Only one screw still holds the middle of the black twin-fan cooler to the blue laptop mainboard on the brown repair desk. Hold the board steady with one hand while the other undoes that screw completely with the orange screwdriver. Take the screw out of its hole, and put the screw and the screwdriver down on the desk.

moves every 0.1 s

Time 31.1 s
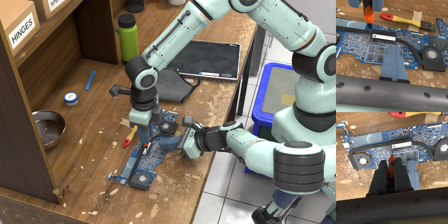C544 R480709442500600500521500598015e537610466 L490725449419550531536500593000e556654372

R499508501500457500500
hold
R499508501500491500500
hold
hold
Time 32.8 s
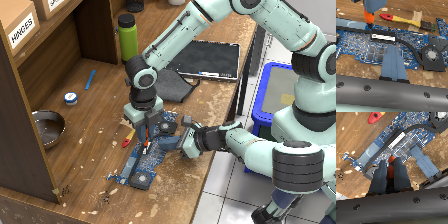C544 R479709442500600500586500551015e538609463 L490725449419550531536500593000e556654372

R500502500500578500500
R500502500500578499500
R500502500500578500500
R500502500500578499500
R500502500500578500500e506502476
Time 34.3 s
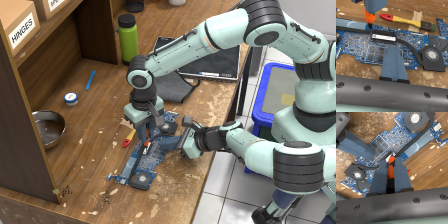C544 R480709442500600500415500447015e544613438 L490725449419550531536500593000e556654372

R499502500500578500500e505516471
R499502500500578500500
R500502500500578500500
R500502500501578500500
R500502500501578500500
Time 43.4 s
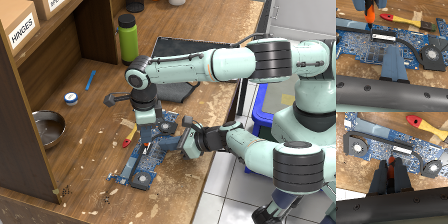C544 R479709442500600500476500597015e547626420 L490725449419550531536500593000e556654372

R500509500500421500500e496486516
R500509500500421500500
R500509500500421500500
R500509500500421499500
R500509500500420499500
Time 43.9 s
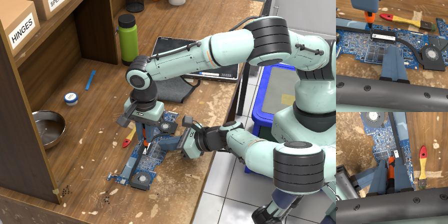C544 R479709442499600500404500529015e546619427 L490725449419550531536500593000e556654372

R500509500500420499500
R500509500500420499500e493489523
R500509500500420500500e493490522
R500509500500420500500
R500509500500420500500
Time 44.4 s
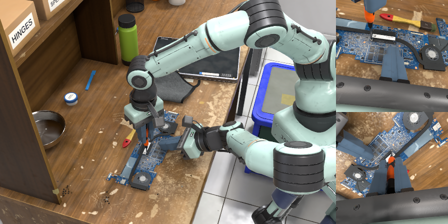C544 R479709442499600500427499432015e544614437 L490725449419550531536500593000e556654372

R500509500500420499500
R500509501500420499500
R500509501500420499500
R500509501500420500500
R500509501501420500500e493498521
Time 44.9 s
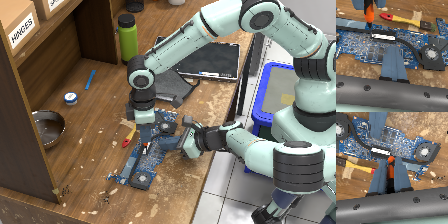C544 R479709442500600499522499402015e542610447 L490725449419550531536500593000e556654372

R500509501501420500500e493500519
R500509501501420500500e493501518
R500509501500420500500
R500509501500420500500
R500509501500420500500
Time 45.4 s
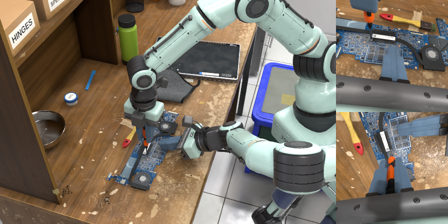C544 R480709442500600500595500470015e540609456 L490725449419550531536500593000e556654372

R499509501501420500500
R499509501500420500500
R499509501500420500500
R499509501500420500500e493504515
R500509501500420500500
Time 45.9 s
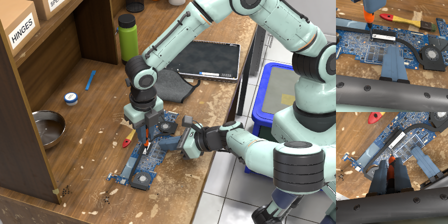C544 R479709442500600500574500567015e538610464 L490725449419550531536500593000e556654372

R500509501500420500500
R500509501500420500500
R500509501500434500500
R500509501500457500500
R500509501500478500500
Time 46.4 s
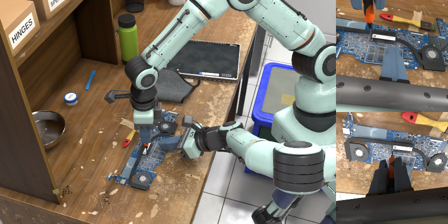C544 R480709442500600500499500600015e537611469 L490725449419550531536500593000e556654372

hold
hold
hold
R499505501
R499502501500503500500
R499502501500522500500
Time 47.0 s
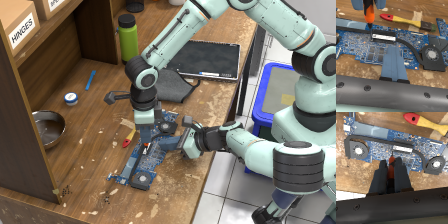C544 R480709442500600500496500600015e537611469 L490725449419550531536500593000e556654372

R500502501500545500500
R500502501501564500500
R500502500501573500500e505497482
R500502500501576499500
R500502500500577500500
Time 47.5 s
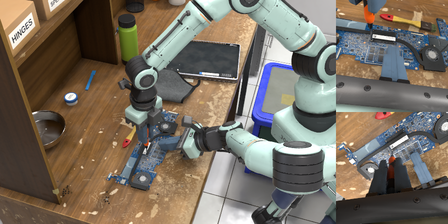C544 R479709442500600500572500569015e538609465 L490725449419550531536500593000e556654372

R500502501500577500500
R500502501500578500500
R500502500500578499500e505500478
R500502500500578499500
R500502500500578499500
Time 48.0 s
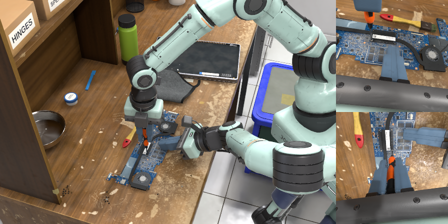C544 R479709442500600500596500473015e540609458 L490725449419550531536500593000e556654372

R500502500500578500500
R500502500500578500500
R500502500500578500500
R500502500500578500500e505505474
R500502500500578499500
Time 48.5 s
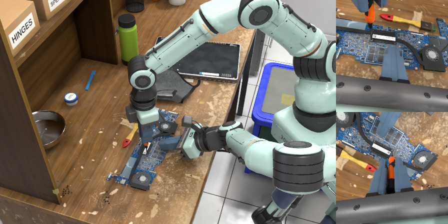C544 R480709442500600500525500403015e542609450 L490725449419550531536500593000e556654372

R500502500500578500500
R500502500500578500500
R500502500500578500500
R500502500500578500500
R500502500500578500500e505513472
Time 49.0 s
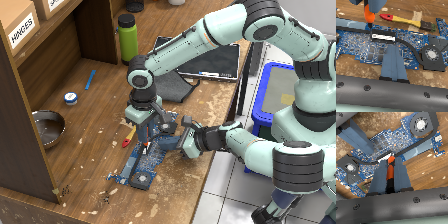C544 R480709442500600500429500429015e544612440 L490725449419550531536500593000e556654372

R500502500500578500500
R500502500500578500500
R499502500500578500500
R499502500500578500500
R499502500500578500500e504520474
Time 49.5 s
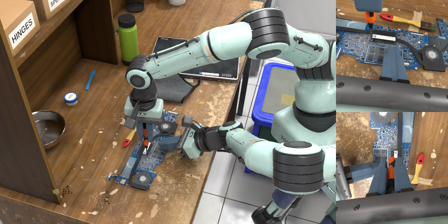C544 R480709442500600500403500526015e546617431 L490725449419550531536500593000e556654372

R499502500500578500500
R499502500500578500500
R499502500500578500500
R500502500501578500500
R500502500501578500500e503521480
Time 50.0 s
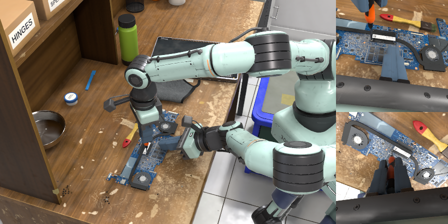C544 R480709442500600500473500596015e547624423 L490725449419550531536500593000e556654372

R500503500501575500500
R500506500500555500500
R500509500500529500500
R500509500500490500500e498504499
R500509500500459500500e497497505
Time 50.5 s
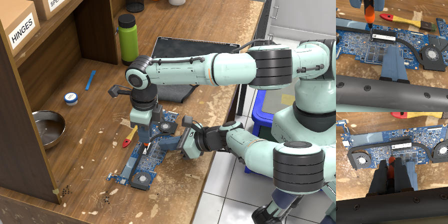C544 R480709442499600500522500598015e547629418 L490725449419550531536500593000e556654372

R500509500501436499500
R499509500501426499500
R500509500500422499500
R500509501500421499500
R500509501500420500500e495485519
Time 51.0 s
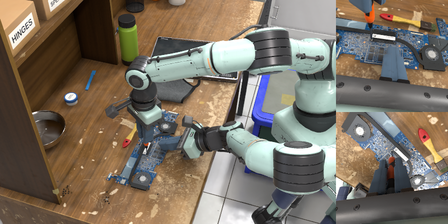C544 R479709442500600500433500574015e546623424 L490725449419550531536500593000e556654372

R500509500500420500500e495486519
R500509500500420499500e494487519
R500509500500421499500e493487521
R500509500500421499500e492488523
R500509500500420499500e493488524
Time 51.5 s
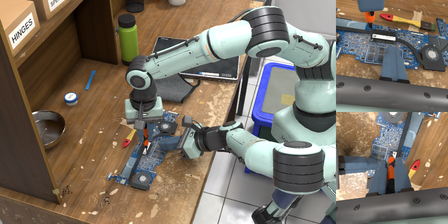C544 R479709442500600500402500480015e545616431 L490725449419550531536500593000e556654372

R500509500500420500500e493490525
R500509500500420500500
R500509500500420499500
R500509500500420499500
R500509501500420499500
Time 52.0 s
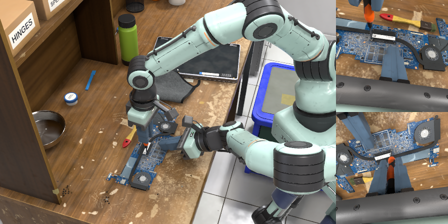C544 R479709442500600500468500405015e543612442 L490725449419550531536500593000e556654372

R500509501500420499500
R500509501500420500500e492497522
R500509501501420500500
R500509501501420500500
R500509501501420500500
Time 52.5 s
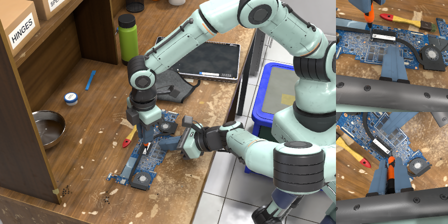C544 R479709442500600500566500425015e541610451 L490725449419550531536500593000e556654372

R500509501500420500500
R500509501500420500500
R500509501500420500500
R499509501500420500500
R499509501500420500500e493504516
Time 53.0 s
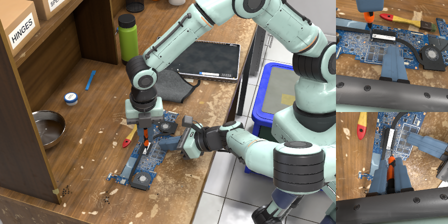C544 R480709442500600500598500519015e539609460 L490725449419550531536500593000e556654372

R499509501500420500500
R499509501500420500500
R500509501500420500500
R500509501500420500500
R500509501500423500500
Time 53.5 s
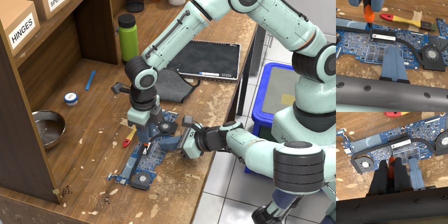C544 R480709442500600500533500594015e537610466 L490725449419550531536500593000e556654372

R500509501500443500500
R500509501500466500500
R500509501500485500500
hold
hold
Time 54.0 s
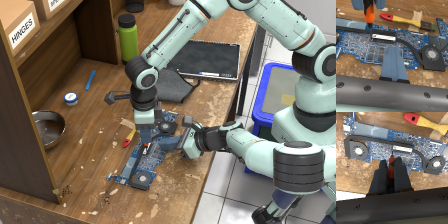C544 R480709442500600500495500600015e536611470 L490725449419550531536500593000e556654372

hold
R499505501
R499502501500502500500
R499502501500521500500
R500502501500543500500
R500502501501562500500e504497484
R500502500501571500500
